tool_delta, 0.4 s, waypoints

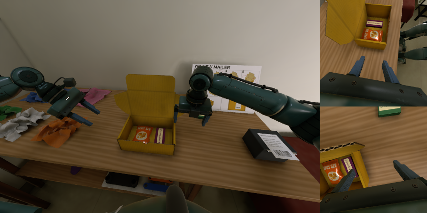R 128 331 338, 2 99 14, 99 1 -16, 110. L -276 295 325, 58 81 7, -11 17 -98, 50. Base. Camera 457, 0 59 80, 100 0 0

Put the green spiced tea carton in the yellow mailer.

R533590504499503505500 L500500500 B500500500
